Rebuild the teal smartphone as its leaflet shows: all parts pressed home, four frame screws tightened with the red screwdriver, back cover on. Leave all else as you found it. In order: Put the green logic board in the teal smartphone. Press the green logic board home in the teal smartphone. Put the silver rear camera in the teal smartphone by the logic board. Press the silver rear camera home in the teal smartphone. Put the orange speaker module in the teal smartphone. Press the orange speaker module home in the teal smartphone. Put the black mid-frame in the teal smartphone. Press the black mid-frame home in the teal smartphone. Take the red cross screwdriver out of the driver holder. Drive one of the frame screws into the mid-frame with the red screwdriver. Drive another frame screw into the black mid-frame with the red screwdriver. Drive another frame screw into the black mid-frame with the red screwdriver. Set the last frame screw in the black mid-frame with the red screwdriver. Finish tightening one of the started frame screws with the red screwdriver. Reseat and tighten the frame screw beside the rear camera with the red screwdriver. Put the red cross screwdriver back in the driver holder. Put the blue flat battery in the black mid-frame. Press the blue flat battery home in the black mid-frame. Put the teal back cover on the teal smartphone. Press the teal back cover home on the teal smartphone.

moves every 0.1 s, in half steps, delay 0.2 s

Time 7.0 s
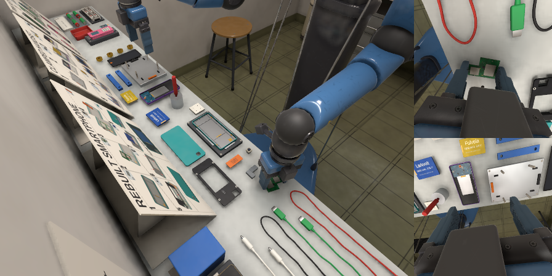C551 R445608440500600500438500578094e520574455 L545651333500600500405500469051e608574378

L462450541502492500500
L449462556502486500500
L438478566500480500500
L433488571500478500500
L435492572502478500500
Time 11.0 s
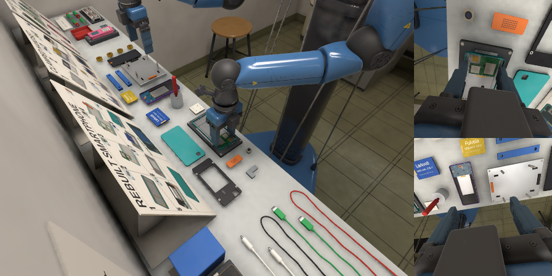C551 R445608440500600500438500578094e520574455 L512646369500600500422500438039e591574373

hold
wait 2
L500502500
L500508500
L500512500
L500514500
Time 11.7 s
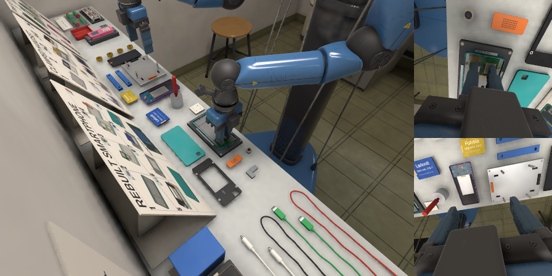C551 R445608440500600500438500578094e520574455 L512646369500600500422500438019e591574373

L500514500
L500514500
hold
hold
L505492497500500500510
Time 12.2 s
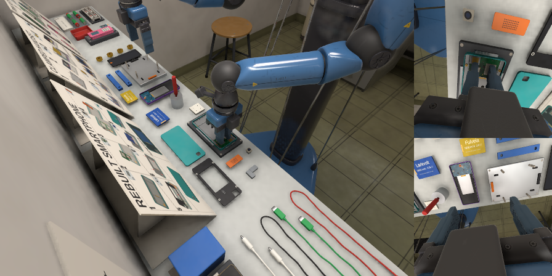C551 R446608440500600500438500578094e520574455 L512647369499600500422499438019e590574373

L512472492
L535456479500502500500
L563456467
L574470463500502500500
L569484464
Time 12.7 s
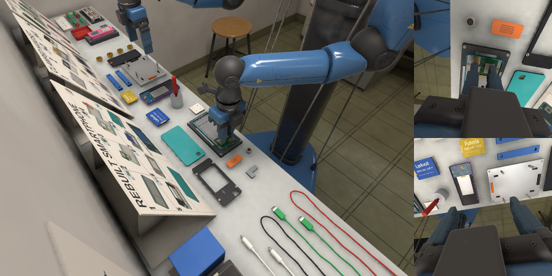C551 R445608440500600500438500578094e520574455 L517640365500600500421500438029e599575373

L549498472500502498500
L528508484
L512508492
hold
hold
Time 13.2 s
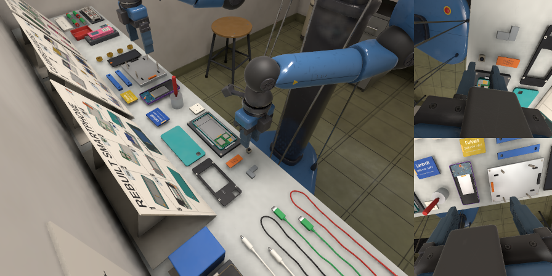C551 R445608440500600500438500578094e520574455 L531638358500600500420500440029e609575375

L502500500
hold
hold
L500512500
L502526502500498500500
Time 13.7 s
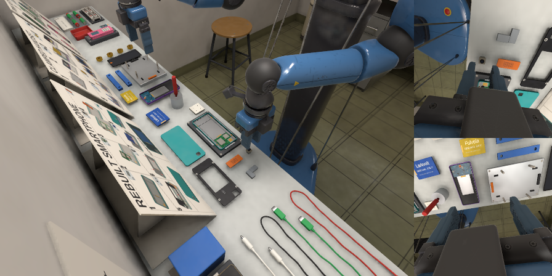C551 R445608440500600500438500578094e520574455 L531639358500600500420500439029e609575375

L502534502
L502536502500498502500
L500530502
L502520500
L500510500500500500500
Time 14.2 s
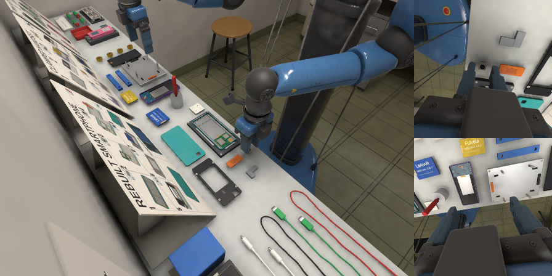C551 R445608440500600500438500578094e520574455 L531646359500600500421500438029e608575375

hold
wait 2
L500498500500500500482
hold
L500500500
hold
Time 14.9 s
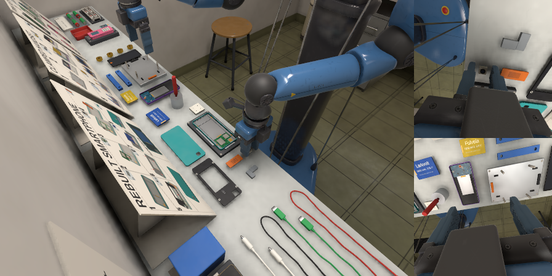C551 R445608440500600500438500578094e520574455 L531648359500600500421500438029e608575375

hold
hold
L500490500500500500496
L498474502
L486464509
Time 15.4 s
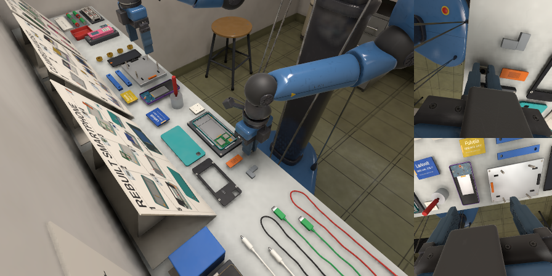C551 R445608440500600500438500578094e520574455 L531647359500600500421500438014e608575375

L466462523
L454470533
L449484536
L457496529
L469502520
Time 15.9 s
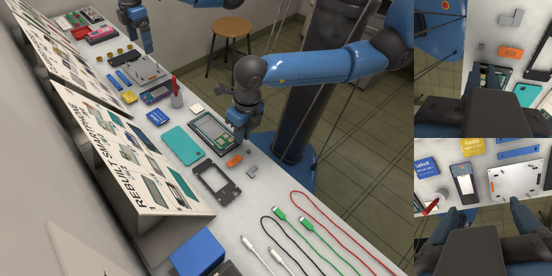C551 R445608440500600500438500578094e520574455 L522640365500600500421500438014e601575373

L483504513
hold
hold
hold
hold
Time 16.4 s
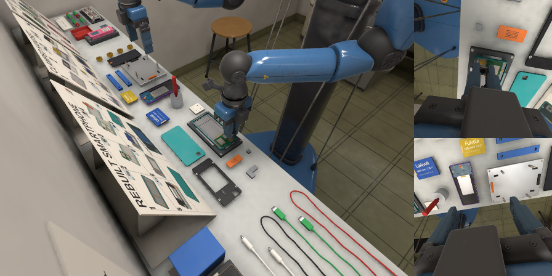C551 R445608440500600500438500578094e520574455 L518640368500600500421500438014e597575373

L500514500
L502528498
L502526498
L502518500
L500510500
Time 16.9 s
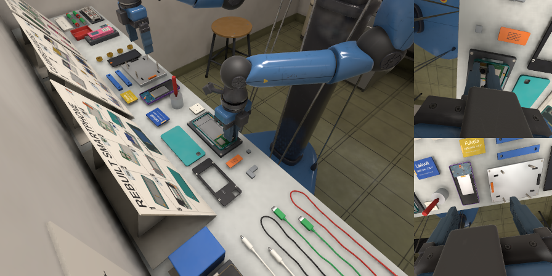C551 R445608440500600500438500578094e520574455 L518645368500600500421500438014e597575373

hold
hold
L500500500500500500510
L500500500500500500506
hold
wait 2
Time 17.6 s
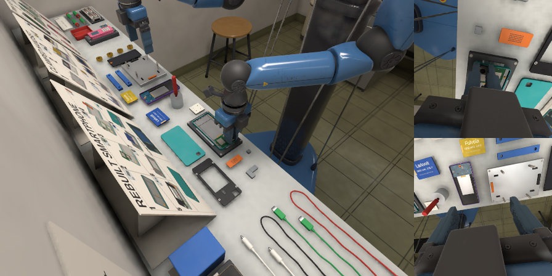C551 R445608440500600500438500578094e520574455 L518646368500600500421500438014e597575373

hold
hold
L500494500
L500490500
hold
hold
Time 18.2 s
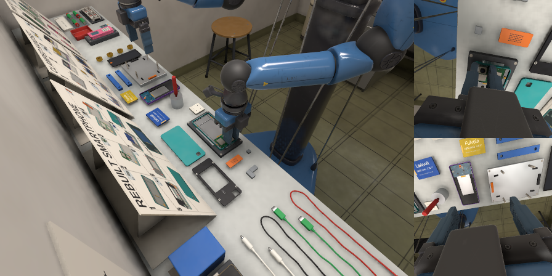C551 R445608440500600500438500578094e520574455 L518645368500600500421500438020e597575373

hold
L500498500500500500480
hold
hold
hold
hold
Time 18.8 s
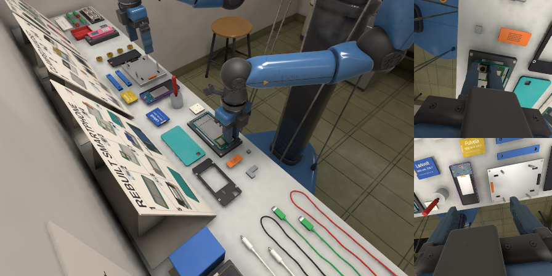C551 R445608440500600500438500578094e520574455 L518644368500600500421500438000e597575373

hold
L500504500
L500508500
L500512500
L500512500
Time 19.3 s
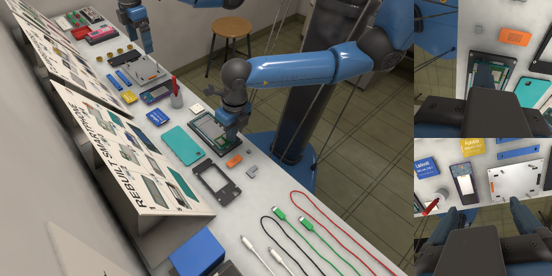C551 R445608440500600500438500578094e520574455 L518645368500600500421500438000e597575373

L502514500
hold
hold
L501494496500500498540
L503476486500500498540
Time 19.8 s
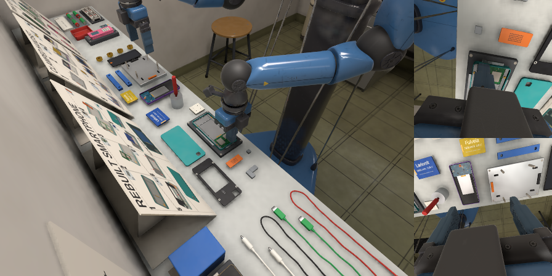C551 R445608440500600500438500578094e520574455 L518646368499600500421499438000e597575373

L503462460500502500540
L508462436500502500540
L510474428500502500540
L507488432500502500540
L503502449500500500531
